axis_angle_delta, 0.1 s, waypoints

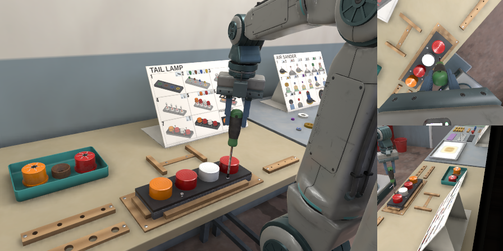R 370 -123 1073, 0 -1 -100, -72 -69 1, 31. Base. Camera -117 388 1351, 74 -55 -40, -57 -82 6

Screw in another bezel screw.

position: -0.7 1.7 1.3; rotation: 0.04 0.02 1.00 12.5; gripper: 2.1
base: 0.0 0.0 0.0
